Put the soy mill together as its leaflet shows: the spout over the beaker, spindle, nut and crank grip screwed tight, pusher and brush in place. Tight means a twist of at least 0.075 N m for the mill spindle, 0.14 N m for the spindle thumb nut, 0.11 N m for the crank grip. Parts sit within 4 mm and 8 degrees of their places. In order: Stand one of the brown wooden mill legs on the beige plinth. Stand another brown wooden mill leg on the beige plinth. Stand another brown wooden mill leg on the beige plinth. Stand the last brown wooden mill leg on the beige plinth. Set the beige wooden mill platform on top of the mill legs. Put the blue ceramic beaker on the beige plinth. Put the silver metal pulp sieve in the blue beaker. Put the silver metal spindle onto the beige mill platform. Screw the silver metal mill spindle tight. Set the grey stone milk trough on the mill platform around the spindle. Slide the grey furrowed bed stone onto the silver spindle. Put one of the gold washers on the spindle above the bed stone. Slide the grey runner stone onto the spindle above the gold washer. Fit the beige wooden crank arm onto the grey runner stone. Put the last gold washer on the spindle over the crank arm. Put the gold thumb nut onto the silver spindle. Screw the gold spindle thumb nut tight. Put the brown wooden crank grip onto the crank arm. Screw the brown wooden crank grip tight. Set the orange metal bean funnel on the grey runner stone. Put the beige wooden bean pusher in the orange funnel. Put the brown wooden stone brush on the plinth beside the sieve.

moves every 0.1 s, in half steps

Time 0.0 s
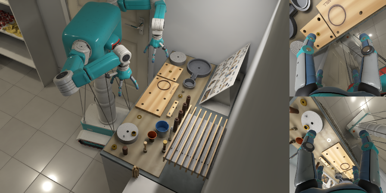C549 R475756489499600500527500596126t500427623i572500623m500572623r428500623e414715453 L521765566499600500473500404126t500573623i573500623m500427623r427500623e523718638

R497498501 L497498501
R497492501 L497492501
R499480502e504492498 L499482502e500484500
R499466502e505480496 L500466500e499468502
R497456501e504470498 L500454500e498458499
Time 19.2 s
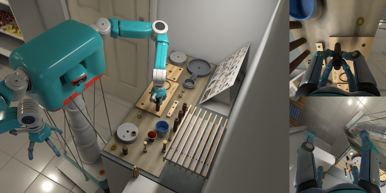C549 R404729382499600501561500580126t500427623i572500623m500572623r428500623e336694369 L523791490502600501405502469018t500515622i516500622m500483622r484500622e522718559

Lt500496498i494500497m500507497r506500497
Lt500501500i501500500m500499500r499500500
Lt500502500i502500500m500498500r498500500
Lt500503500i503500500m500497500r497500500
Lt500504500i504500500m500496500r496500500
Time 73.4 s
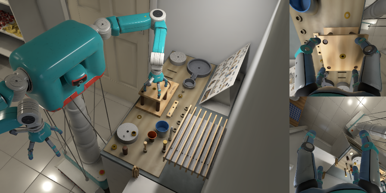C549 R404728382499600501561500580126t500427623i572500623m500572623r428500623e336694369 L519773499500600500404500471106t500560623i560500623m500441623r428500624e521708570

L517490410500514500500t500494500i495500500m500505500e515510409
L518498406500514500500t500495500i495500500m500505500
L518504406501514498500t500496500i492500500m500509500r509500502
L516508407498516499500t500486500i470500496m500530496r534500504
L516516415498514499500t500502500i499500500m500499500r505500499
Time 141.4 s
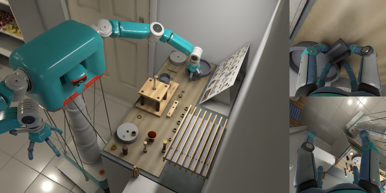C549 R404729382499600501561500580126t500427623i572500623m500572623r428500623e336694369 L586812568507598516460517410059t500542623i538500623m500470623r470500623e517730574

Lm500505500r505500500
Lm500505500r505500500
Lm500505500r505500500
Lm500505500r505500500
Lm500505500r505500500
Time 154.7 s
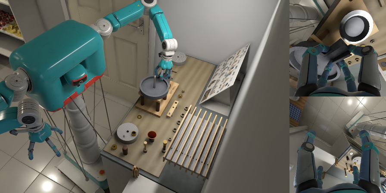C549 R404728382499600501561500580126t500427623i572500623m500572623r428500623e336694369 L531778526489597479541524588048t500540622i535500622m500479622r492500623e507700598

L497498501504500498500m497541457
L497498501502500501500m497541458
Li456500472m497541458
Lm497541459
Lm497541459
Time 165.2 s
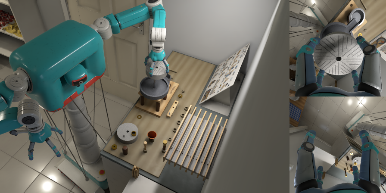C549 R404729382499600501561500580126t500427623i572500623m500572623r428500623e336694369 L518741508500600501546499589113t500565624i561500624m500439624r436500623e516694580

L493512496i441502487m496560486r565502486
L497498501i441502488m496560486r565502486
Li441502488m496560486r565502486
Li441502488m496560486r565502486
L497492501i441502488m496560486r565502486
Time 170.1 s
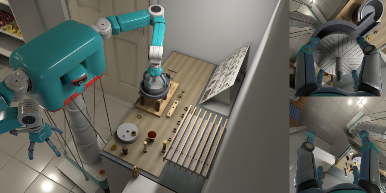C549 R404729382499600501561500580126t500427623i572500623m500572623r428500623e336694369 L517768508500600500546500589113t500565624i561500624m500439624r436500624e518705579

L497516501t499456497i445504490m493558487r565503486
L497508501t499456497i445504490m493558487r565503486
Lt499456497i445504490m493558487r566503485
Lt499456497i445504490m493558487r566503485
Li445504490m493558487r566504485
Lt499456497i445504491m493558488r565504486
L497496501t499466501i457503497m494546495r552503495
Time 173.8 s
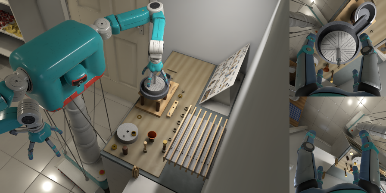C549 R404729382499600501561500580126t500427623i572500623m500572623r428500623e336694369 L517758508500600500546500589126t500573623i573500623m500428623r427500623e517700579

Le495462497
Le494460498
Le494464494
L499496502e493462493
Le493462493
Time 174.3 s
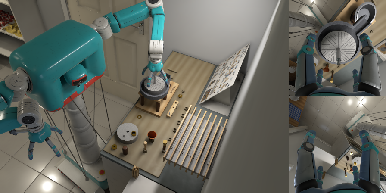C549 R404729382499600501561500580126t500427623i572500623m500572623r428500623e336694369 L517758507500600500546500589126t500573623i573500623m500428623r427500623e516689578

Le492464490
Le492464490
Le492464487
Le490462486
Le488462485
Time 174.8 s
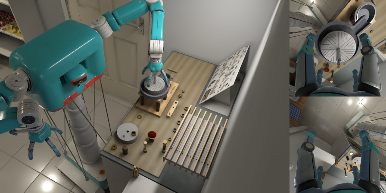C549 R404729382499600501561500580126t500427623i572500623m500572623r428500623e336694369 L517758507500600500546500589126t500573623i573500623m500428623r427500623e513679575

L501496503e488464485
Le494478491
hold
hold
hold
hold
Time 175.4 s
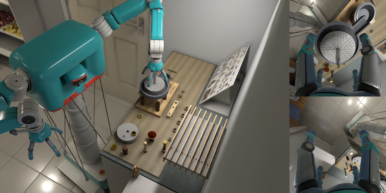C549 R404729382499600501561500580126t500427623i572500623m500572623r428500623e336694369 L517758508500600500546500589126t500573623i573500623m500428623r427500623e512674573

L497482501t500491500i492500500m500509500r509500500
L495466497t500488500i488500500m500512500r512500500
L489454488t500489500i489500500m500511500r511500500
L481450478500504500500t500491499i490500499m500511499r510500499
L474462468500522500500t500493500i489500500m500511500r511500500
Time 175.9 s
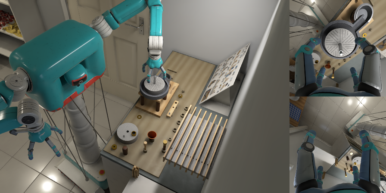C549 R404728382499600501561500580126t500427623i572500623m500572623r428500623e336694369 L515750505500600500547500588106t500560623i559500623m500441623r440500623e510671572

L469478460500544500500t500495500i489500500m500512500r511500500
L470490463500562500500t500495500i488500500m500512500r512500500
L474498468500572500500t500494500i489500500m500512500r511500500e505496465
L476502472500576500500t500492500i488500500m500512500r512500500e505498467
L476502474500576500500t500491500i488500500m500512500r512500500e506502470
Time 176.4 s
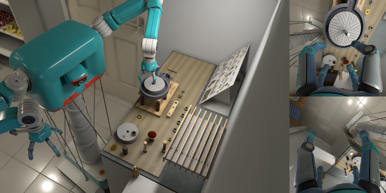C549 R404729382499600501561500580126t500427623i572500623m500572623r428500623e336694369 L507747495500600500588500548079t500550623i543500623m500458623r457500623e512670563

L480504477500574500500t500491500i488500500m500512500r512500500
L481508478500574500500t500492500i488500500m500512500r512500500
L481510478500576500500t500488500i487500500m500512500r513500500
L481510478498576499500t500488500i492500500m500505500r508500500
L482512481500576500500t500488500i494500500m500506500r506500500
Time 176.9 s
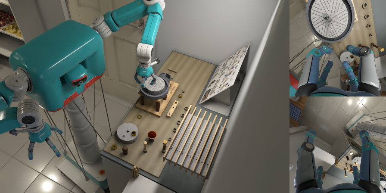C549 R404729382499600501561500580126t500427623i572500623m500572623r428500623e336694369 L502750488500600500597500477048t500535623i526500624m500474623r474500624e514672555

L482514481500576500500t500487500i496500500r504500500e506510473
L483518479499574502500t500492497i486500495m500514495r514500495e506512473
L482522481499574502500t500497500i498500500m500502500r502500500e508516474
L483526482500576500500t500493498i491500497m500509497r509500497
L483534482500574500500t500485494i483500491m500517491r517500491
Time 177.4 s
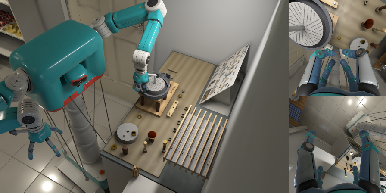C549 R404728382499600501561500580126t500427623i572500623m500572623r428500623e336694369 L498756483500600500558500418028t500523622i518500622m500482622r482500622e516677547

L482550481498556499500t500499500i501500500m500499500r499500500
L483564482498536499500t500504502i509500503m500491503r491500503
L489576488500518500500t500508504
L493584493
L496588499e507550468
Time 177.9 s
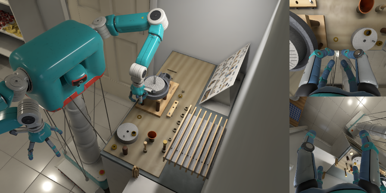C549 R404729382499600501561500580126t500427623i572500623m500572623r428500623e336694369 L494776478500600500530500405029t500522623i521500623m500479622r479500623e519689537

L499588502e505548472
L499588502
L499588502
L502582508
L504574512
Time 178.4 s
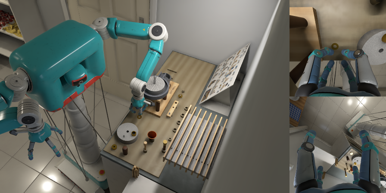C549 R404729382499600501561500580126t500427623i572500623m500572623r428500623e336694369 L494801479500600500531500405031t500522623i522500623m500478623r478500623e520704531

L505556513
L505536511
L501516506
L499504504
L499498502
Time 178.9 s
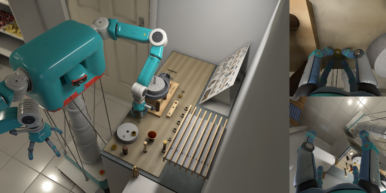C549 R404729382499600501561500580126t500427623i572500623m500572623r428500623e336694369 L495810481500600500531500405031t500522623i522500623m500478623r478500623e520711531

hold
L500498500
L500508500
L497518501
L496520502
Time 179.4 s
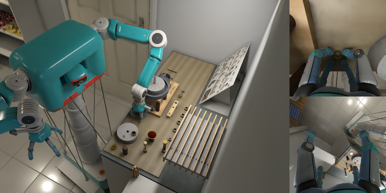C549 R404729382499600501561500580126t500427623i572500623m500572623r428500623e336694369 L495813481500600500531500405031t500522623i522500623m500478623r478500623e520712531

L499516502
L500508500
hold
Lt500495500i496500500m500504500r504500500
hold
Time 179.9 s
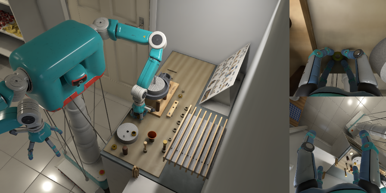C549 R404729382499600501561500580126t500427623i572500623m500572623r428500623e336694369 L495815481500600500531500405029t500521623i521500623m500478623r479500623e520714530

L499502502i496500500
Lt500494500i495500500m500505500r504500500
Lm500505500r504500500
L497502505502500501500t500494499i495500500r504500500
Lt500497498i499500499m500502499r501500499
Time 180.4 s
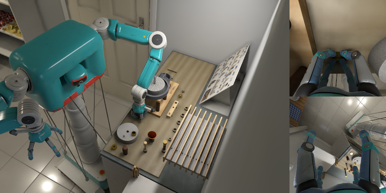C549 R404729382499600501561500580126t500427623i572500623m500572623r428500623e336694369 L496814480500600499531499405019t500516624i515500623m500484623r485500623e520714530

Lt500494497i495500498m500505498r505500498
Lt500496498i495500498
L498502503
Le499498497
L498500503
hold
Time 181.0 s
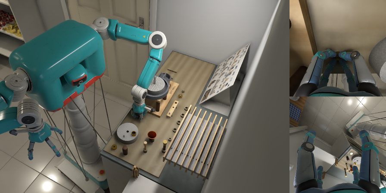C549 R404729382499600501561500580126t500427623i572500623m500572623r428500623e336694369 L496815481500600500531500405014t500513622i514500623m500486622r485500622e520714530

hold
L498498503
hold
L499494502
L499490502
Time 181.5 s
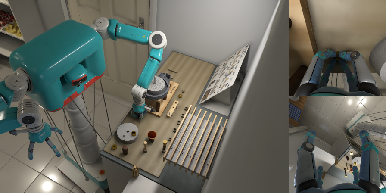C549 R404729382499600501561500580126t500427623i572500623m500572623r428500623e336694369 L495814481500600500531500405014t500513622i514500623m500486622r485500623e520713530

L499486502
L499482502
L500482500
hold
hold
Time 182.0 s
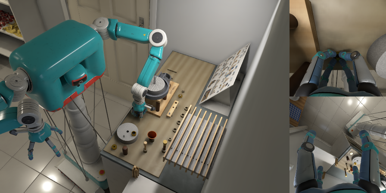C549 R404729382499600501561500580126t500427623i572500623m500572623r428500623e336694369 L496811481500600500531500405014t500513622i514500623m500486622r485500623e520711531

hold
L497478501
L497456501
L499432502
L499414502e500438517
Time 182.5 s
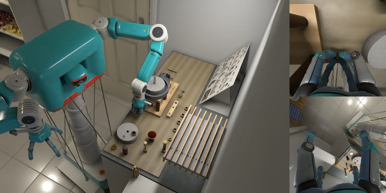C549 R404729382499600501561500580126t500427623i572500623m500572623r428500623e336694369 L495800481500600500531500405014t500513622i514500623m500486622r485500623e521705533

L500402500e496432517
L499400502e494434523
L499398504
L504396505
L506398509
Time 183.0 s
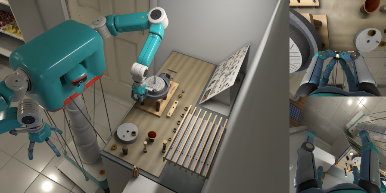C549 R404729382499600501561500580126t500427623i572500623m500572623r428500623e336694369 L496772482500600499530500405014t500513622i514500623m500486622r485500623e519687541

L510400514500502500500
L518406524500516500500
L524414533502534501500
L529428539502548501500
L536444546500558500500e488484564
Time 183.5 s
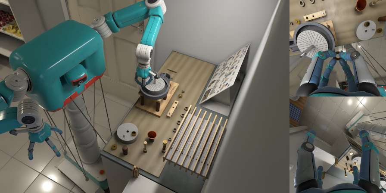C549 R404729382499600501561500580126t500427623i572500623m500572623r428500623e336694369 L502750490499600500502500400014t500513622i514500623m500486622r485500623e516677556

L546460557500566500500
L550472565500568500500
L550486565501554498500
L546500560501538498500
L531512540500520500500
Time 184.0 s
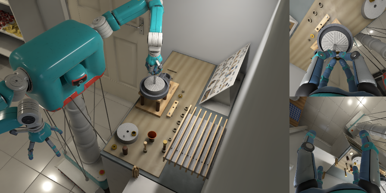C549 R404729382499600501561500580126t500427623i572500623m500572623r428500623e336694369 L516746506500600500455500411014t500513622i514500623m500486622r485500623e513679576

L515522520
L506516509
hold
hold
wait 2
L500500500
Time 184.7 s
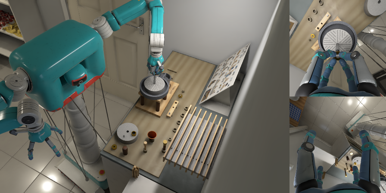C549 R404729382499600501561500580126t500427623i572500623m500572623r428500623e336694369 L517749508500600500454500411014t500513622i514500623m500486622r485500623e512680579

L500504500
L499504502499500497500
L499504502
L499506502
L499508502
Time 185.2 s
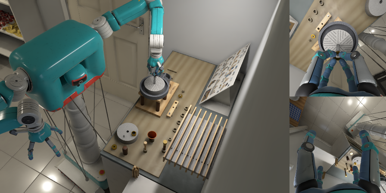C549 R404729382499600501561500580126t500427623i572500623m500572623r428500623e336694369 L517751508501600499455500411014t500513622i514500623m500486622r485500623e513681578

L499510502
L499510502
L497508501
L497506501
L499508502
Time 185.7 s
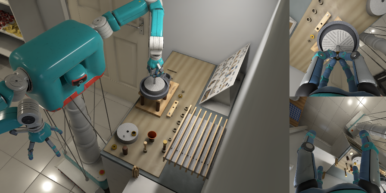C549 R404729382499600501561500580126t500427623i572500623m500572623r428500623e336694369 L517754508501600499454500411014t500513622i514500623m500486622r485500623e513682578

L499508502
L499498502
hold
hold
hold
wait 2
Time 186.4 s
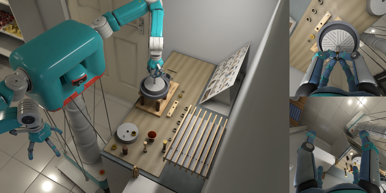C549 R404729382499600501561500580126t500427623i572500623m500572623r428500623e336694369 L517754508501600499454500411014t500513622i514500623m500486622r485500623e513682578

hold
L500498500
L501498498
L501498496499500502500
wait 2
L500498500
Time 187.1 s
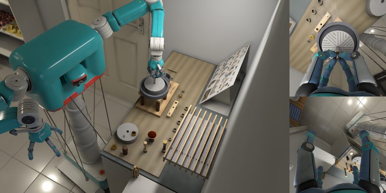C549 R404729382499600501561500580126t500427623i572500623m500572623r428500623e336694369 L517754507500600499455499411014t500513622i514500623m500486622r485500623e514683578

hold
L501498503
hold
L498498503
hold
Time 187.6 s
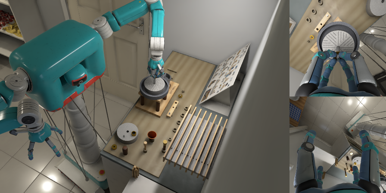C549 R404729382499600501561500580126t500427623i572500623m500572623r428500623e336694369 L518754508500600499455499411014t500513622i514500623m500486622r485500623e514683578

L497498501
hold
hold
L500500500
L500504500
L499506502
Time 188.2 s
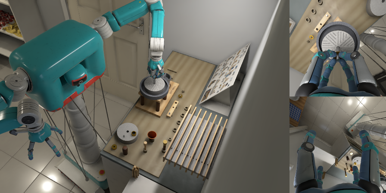C549 R404729382499600501561500580126t500427623i572500623m500572623r428500623e336694369 L518755508500600499455499411014t500513622i514500623m500486622r485500623e514683578

L499506502
hold
L498500499
hold
L499498502
hold
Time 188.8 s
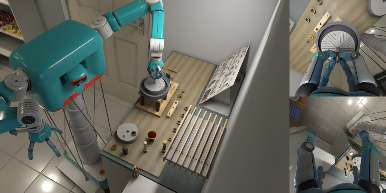C549 R404729382499600501561500580126t500427623i572500623m500572623r428500623e336694369 L517757508500600499455499411014t500513622i514500623m500486622r485500623e514683577

L499504502
L499514502
L499524502
L499534502
L500536500
